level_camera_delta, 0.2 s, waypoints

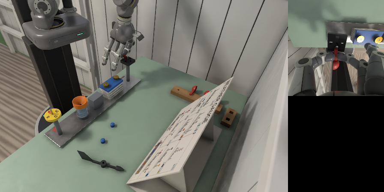R -85 517 849, -9 99 6, -58 0 -82, 4, tips 0 -15 157, 30 95 176, 0 12 159, -30 95 176. Base. Camera 665, 3 68 74, 100 -4 0

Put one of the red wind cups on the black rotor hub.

R499505500501500493496t500507497i500500500m500488493 B500500500
